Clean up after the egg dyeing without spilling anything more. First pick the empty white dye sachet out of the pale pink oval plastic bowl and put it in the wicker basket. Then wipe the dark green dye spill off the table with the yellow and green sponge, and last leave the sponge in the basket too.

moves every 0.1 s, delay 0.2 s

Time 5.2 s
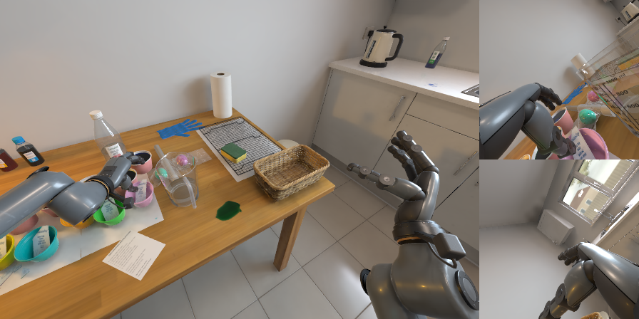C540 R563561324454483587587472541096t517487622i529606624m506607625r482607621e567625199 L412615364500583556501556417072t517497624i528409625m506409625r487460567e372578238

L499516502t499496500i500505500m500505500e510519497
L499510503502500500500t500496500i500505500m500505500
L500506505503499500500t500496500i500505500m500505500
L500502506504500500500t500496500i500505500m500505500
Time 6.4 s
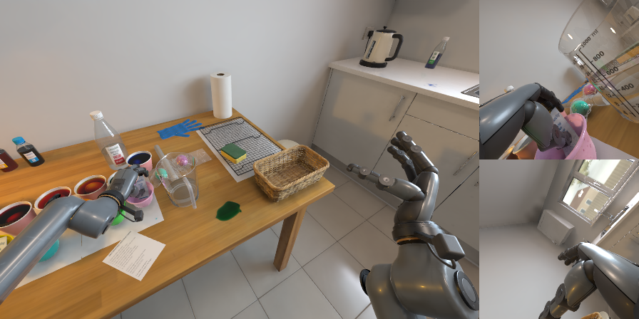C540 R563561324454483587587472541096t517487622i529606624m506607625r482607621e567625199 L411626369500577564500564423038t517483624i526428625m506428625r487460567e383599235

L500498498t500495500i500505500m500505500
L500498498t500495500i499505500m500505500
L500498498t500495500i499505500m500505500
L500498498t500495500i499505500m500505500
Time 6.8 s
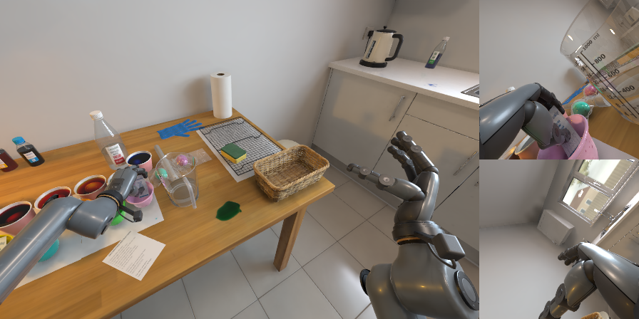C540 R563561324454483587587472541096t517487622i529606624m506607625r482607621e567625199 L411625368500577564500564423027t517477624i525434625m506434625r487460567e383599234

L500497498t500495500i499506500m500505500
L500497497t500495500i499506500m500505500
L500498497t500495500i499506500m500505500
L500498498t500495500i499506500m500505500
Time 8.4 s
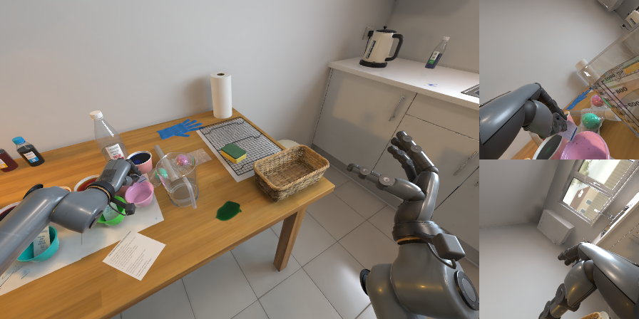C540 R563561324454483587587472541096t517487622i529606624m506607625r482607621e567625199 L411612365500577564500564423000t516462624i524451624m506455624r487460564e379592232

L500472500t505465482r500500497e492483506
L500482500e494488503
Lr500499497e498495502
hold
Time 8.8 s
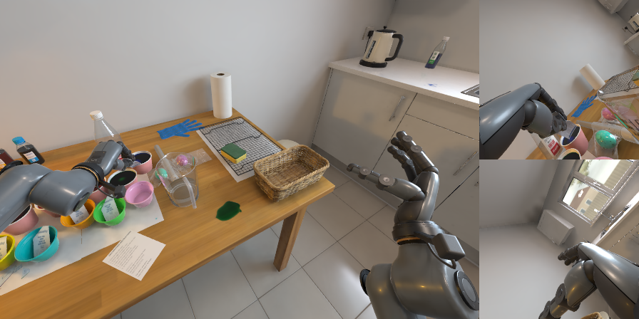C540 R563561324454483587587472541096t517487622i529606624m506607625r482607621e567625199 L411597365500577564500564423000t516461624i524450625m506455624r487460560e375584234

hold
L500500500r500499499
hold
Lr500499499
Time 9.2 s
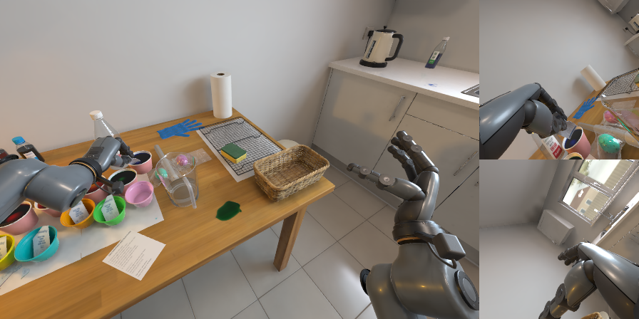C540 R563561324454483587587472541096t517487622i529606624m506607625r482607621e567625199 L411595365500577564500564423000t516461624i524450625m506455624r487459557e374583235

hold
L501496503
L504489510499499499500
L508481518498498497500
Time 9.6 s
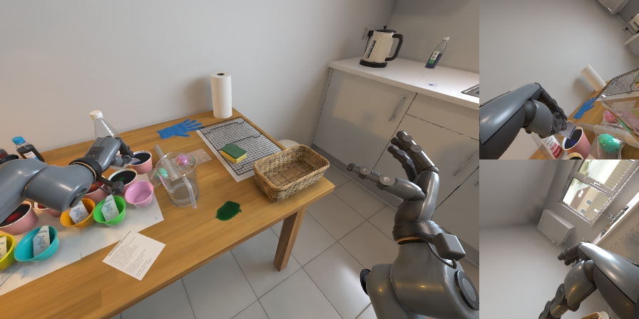C540 R563561324454483587587472541096t517487622i529606624m506607625r482607621e567625199 L411595365500577564500564423000t516461624i524450625m506455624r486458556e374583235

L513474525498498495500
L520471529497497494500
L528474530496497493500
L535480530496497492500
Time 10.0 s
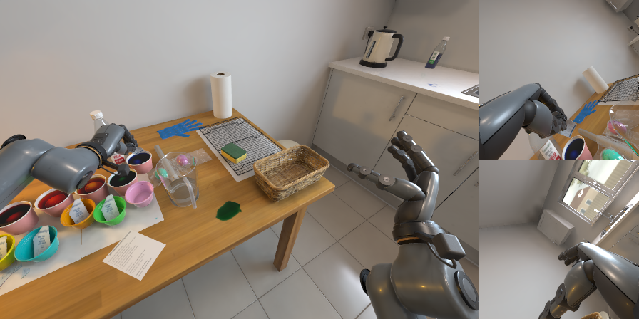C540 R563561324454483587587472541096t517487622i529606624m506607625r482607621e567625199 L415587372502578562505562422000t516461624i524450625m506455624r486458556e373581246

L541488527496496492500e513496552
L544494525496496491500e519504550
L545499524496497491500e524509547
L546500523496497491500e529512546
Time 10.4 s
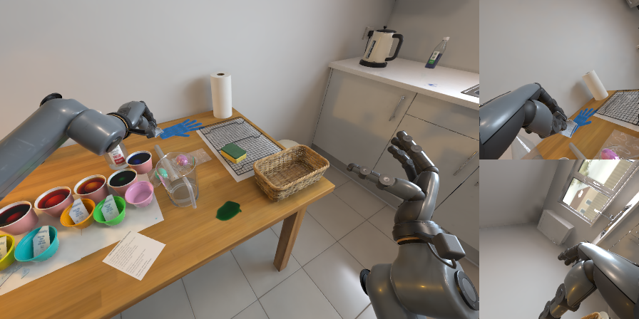C540 R563561324454483587587472541096t517487622i529606624m506607625r482607621e567625199 L430579385507582557516556419000t516461624i524450625m506455624r486458556e376576269

L547499523496496492500e533512544
L547499522496496492500e537511541
L547499521496497492500
L548501518496497492500e533495533
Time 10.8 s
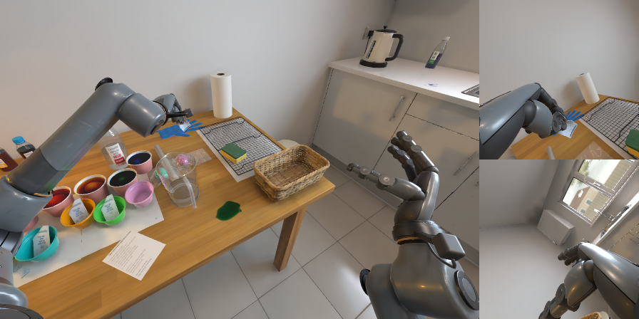C540 R563561324454483587587472541096t517487622i529606624m506607625r482607621e567625199 L450578395515584552528547416000t516461624i524450625m506455624r486458556e389580290

L549502514497497492500e527483530
L550504509497497492500e524479526
L550506503496497492500e524479523
L549508497497497493500e524479520
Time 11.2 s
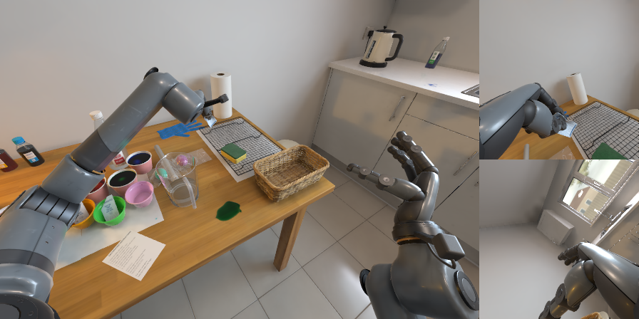C540 R563561324454483587587472541096t517487622i529606624m506607625r482607621e567625199 L471579403522585548538538415000t516460624i524449625m506455624r486458556e404578305

L548510492497498494500e523480517
L547511489497498494500e524481515
L547512486497498494500e526482514
L547513485497498495500e528486512
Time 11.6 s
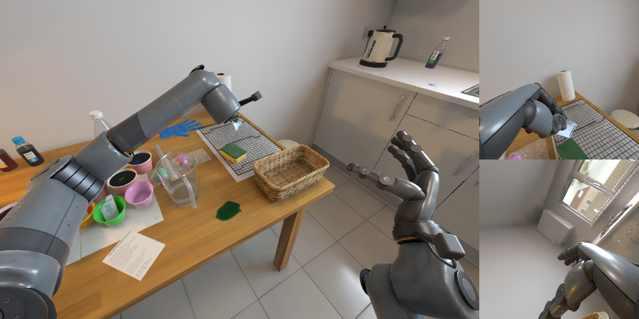C540 R563561324454483587587472541096t517487622i529606624m506607625r482607621e567625199 L493583402529585545545529416000t516460624i524449625m506455624r486458556e415569314

L547513485497498495500e531486511
L547512486497498494500e535485510
L547512486497498494500e537486508
L547513485497498495500e537491505
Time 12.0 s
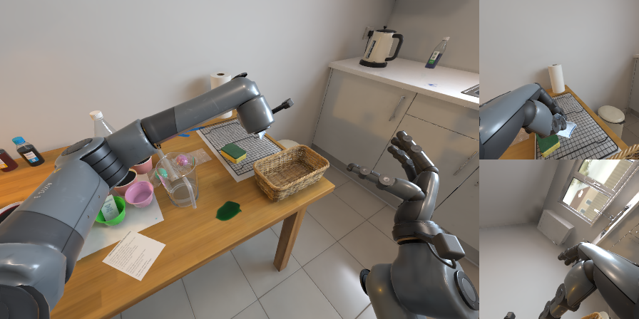C540 R563561324454483587587472541096t517487622i529606624m506607625r482607621e567625199 L514589396534584542550522416000t516460624i524449625m506455624r486458556e428562320

L547513485497498495500e540491503
L544517486497498495500e539492500
Re499499500 L539526488497498496500e537500498
L530535491498499496500e530504496
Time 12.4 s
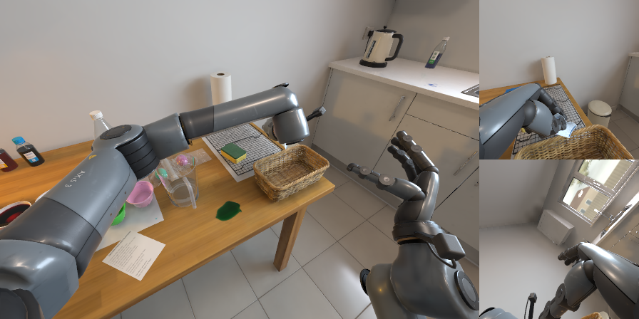C540 R563561324454483587587472541096t517487622i529606624m506607625r482607621e567625199 L535594390539583540555514417000t516460624i524449625m506455624r486458556e445557322

Re503502501 L519544496e523506496
L509544499500500499500e517506496
Re503502501 L504540499e513510496
L502531499e511506497
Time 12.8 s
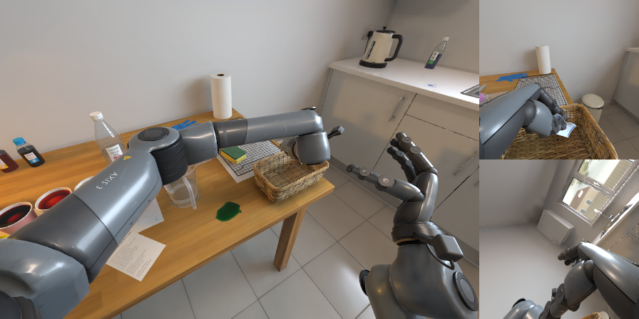C540 R563562324454483587587472541096t517487622i529606623m506607625r482607621e566625199 L548610386543582539557509418000t516460624i524449625m506455624r486458556e458558321

L501522500e510503498
L501512501
hold
hold
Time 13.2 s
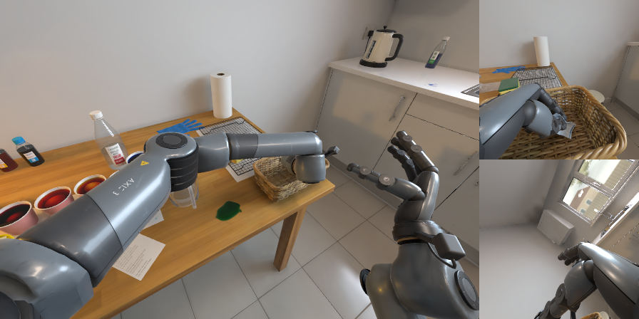C540 R563561324454483587587472541096t517487622i529606623m506607625r482607621e567625199 L550623386543582539557509418000t516460624i524449625m506455624r486458556e464560319

hold
hold
hold
Rr500499500
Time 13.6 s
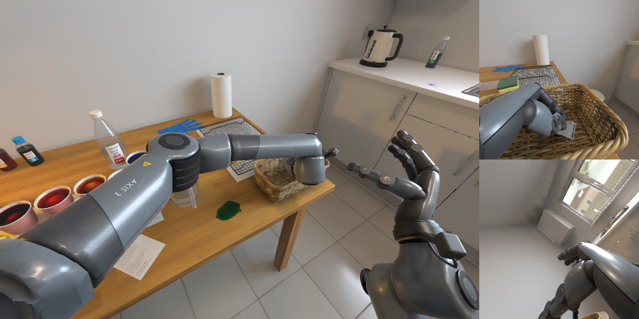C540 R563561324454483587587472541096t517487622i529606623m506607625r482607621e567625199 L550625386543582539557509418000t516460624i524449625m506455624r486458556e464561319

Rr502482501
Rr504452490
Rr505438462
Rr503456451
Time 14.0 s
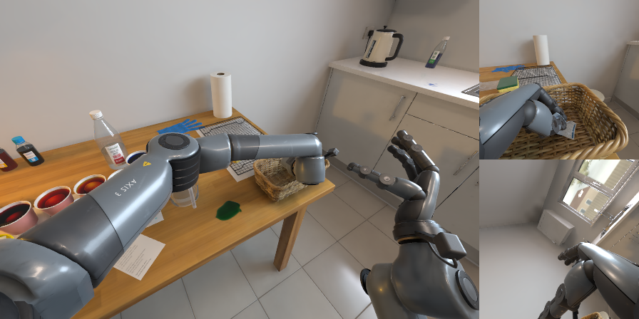C540 R563561324454483587587472541096t517487622i529606623m506607625r482602622e567625199 L550625386543582539557509418000t516460624i524449625m506455624r486458556e464561319

Rr501482462
Rr500497480
Rr500500492
Rt500502501i500498501m500498500r500500495 Lt505467483
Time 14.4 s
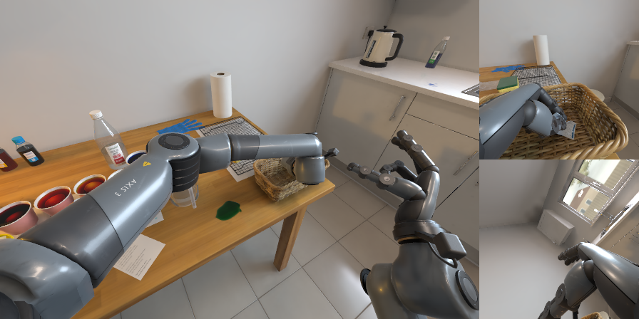C540 R563561324454483587587472541096t517487622i529606623m506607625r487541576e567625199 L550625386543582539557509418000t516460624i524449625m506455624r486458556e464561319

Rt500505501i500496501m500495500 Lt504476489i499512494m500505495r500500502
Rt500504501m500495500r500500499 L500497500t502497497i500495500m500490500r500501505
Rt500504501i499494500m500495500 L500489500t500515500i502483500m500478501r500504507
Rt500504501m500495500 L500478500t500518500i502483500m500479501r500502507
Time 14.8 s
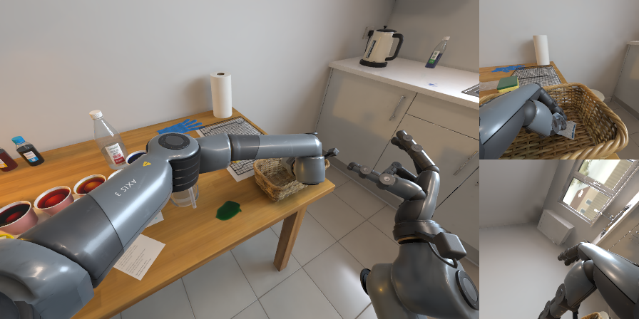C540 R563561324454483587587472541096t517489623i529604624m506605625r487540567e567625199 L550625386543582539557509418000t516460624i524449625m506455624r486458557e464561319

Rt500509502i500497501m500497501 L499466500t499518501i502484499m500482500r500500506
Rt500503500i500499500m500499500 L499456500t500508500i501493499m500492500
Rt500504501i500497501m500498500 L498450499t500502500i500498500m500497500
Rt500509502i500494501m500494500r500500497 L496448498500499500500
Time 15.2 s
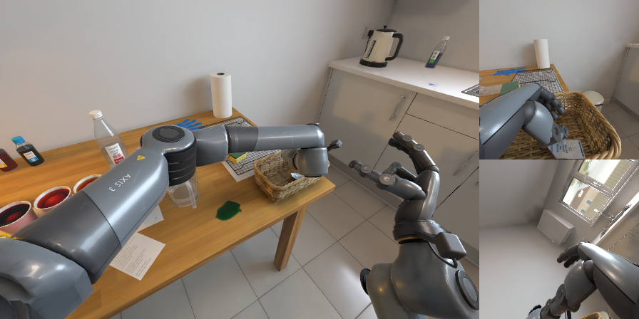C540 R563561324454483587587472541087t517495624i528598625m506599625r487540567e567625199 L550615386543582539557509418026t517475623i525432625m506432624r487460565e462556320

Rt500498500i500501500m500499500r500500501 L487451494500497500500m500501500
Rt500496499m500501500r500500501 L478455490500496500500
L469462487500494500500
R499500501 L462468484500493500500
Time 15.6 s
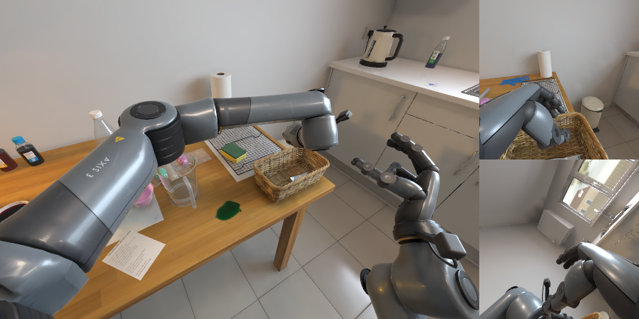C540 R563561324454483587587472541076t517502626i528594626m506595625r487540565e567625199 L547593384542582540559509420031t517477623i526429625m506429624r487459567e457545321

R494503507498498498500 L458473483499492500500
R487506515495496496500 L457476483499491500500e467488497
R480510524493493495500 L456480482500491501500
R474513531491491493500 L455483481500490501500
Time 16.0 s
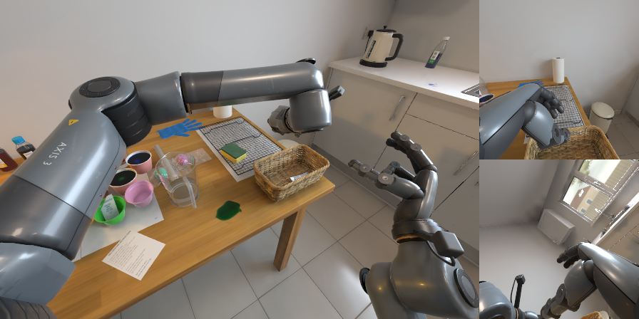C540 R562561325453485587586472542085t517496624i528597625m506597625r487540567e569624200 L531578378539581544566508426031t517477623i526430625m506430624r487459567e443536321

R470514534490490492500e547480539 L454486481499489500500
R469515535489490492500 L453490480499489500500
R469515536488490491500 L452493480499489500500
R468515537488490491500 L452495480499488500500
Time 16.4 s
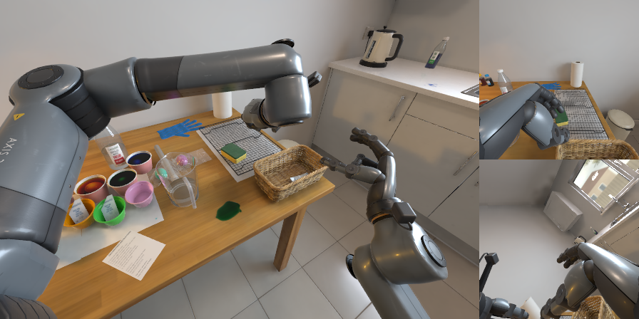C540 R551568338441500581577470556085t517496624i528597625m506597625r487540567e586619213 L511570370532581549577509436031t517477623i526430625m506430624r487459567e428531318

R468517537488492491500e520472550 L452496480500488501500e470491484
R468518537488493491500e511473551 L451496480500488501500e471487480
R468518536488495491500e502476551 L451496480499488500500e471485477
R467519535488497492500e493479550 L452496480499488500500e471487475
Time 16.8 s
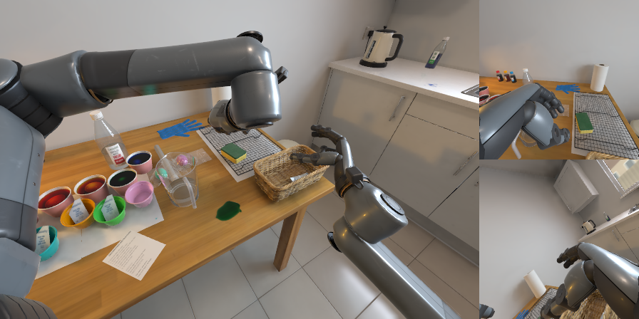C540 R537575354432521570564472571085t517496624i528597625m506597625r487540567e598608234 L490567361523581554586509450031t517477623i526430625m506430624r487459567e414528312

R466520536487500492500e485481549 L451496480499487500500e471492474
R467522535487502491500e477483548 L452496481499488500500
R466523534487504491500e470485545 L455496482500489501500
R466523534487506491500 L459496483500490501500
